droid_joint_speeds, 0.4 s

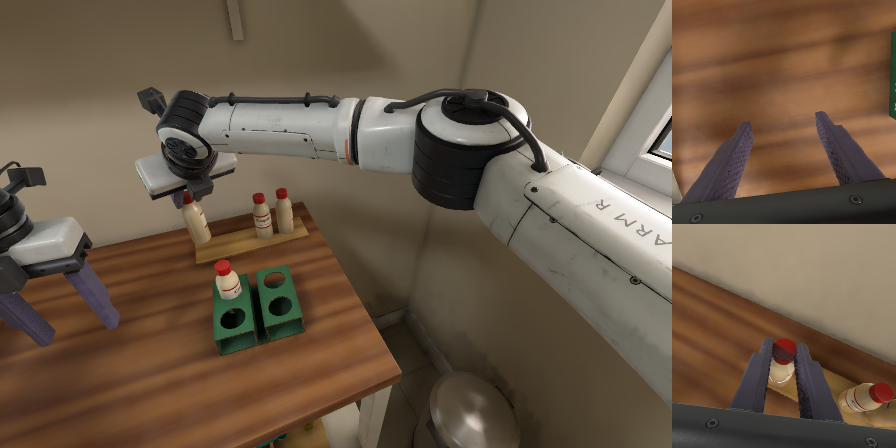R joints 98 -2 -100 55 75 -52 44, 703 95 1028, 63 27 -73, 39 -92 0, 25. L joints 103 45 -102 92 -81 87 -133, 501 246 968, 0 0 -100, 2 -100 0, 71. Torso joints 369. Base. Camera 152 -26 1350, 75 -24 -62, -31 -95 0

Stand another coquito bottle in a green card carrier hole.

[0.23, 0.27, -0.09, 1.11, -0.35, -0.26, 0.93, 1.00, 0.00, 0.00, 0.00, 0.00, 0.00, 0.00, 0.00, 0.45, -0.002, 0.000, 0.000, 0.000]
